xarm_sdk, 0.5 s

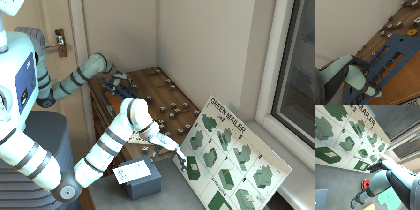R 539 -172 177, 2 -10 -100, 95 -31 5, 81, tips 13 -10 103, 18 89 104, 3 90 105. L 356 411 95, -3 6 -100, -83 -56 0, 70, tips 14 2 105, 20 -81 106, 5 -81 105. Base. Camera 492 -996 933, 2 84 -55, 100 -2 0
right.set_servo_cartesian([539.2, -171.8, 176.7, 177.3, 4.9, 71.5])
right.set_gripper_position(850)
right.move_thumb(12.7, -10.4, 103.3)
right.move_index(17.8, 89.1, 104.3)
right.move_middle(3.4, 89.7, 105.3)
left.set_servo_cartesian([356.0, 411.1, 94.9, -179.9, 3.7, -56.2])
left.set_gripper_position(742)
left.move_thumb(13.5, 2.1, 105.0)
left.move_index(20.0, -80.9, 105.5)
left.move_middle(4.9, -80.9, 105.4)
base.move(0.0, 0.0, 0.0)

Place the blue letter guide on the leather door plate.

right.set_servo_cartesian([539.5, -172.4, 176.4, 177.3, 4.8, 71.5])
right.move_thumb(12.6, -10.3, 103.3)
right.move_index(17.8, 89.0, 104.3)
right.move_middle(3.4, 89.6, 105.3)
left.set_servo_cartesian([354.6, 369.3, 92.4, -180.3, 3.7, -68.3])
left.set_gripper_position(584)
left.move_thumb(14.9, -26.2, 105.0)
left.move_index(19.2, -66.2, 106.6)
left.move_middle(5.2, -67.6, 105.3)
base.move(0.0, -0.1, 0.0)
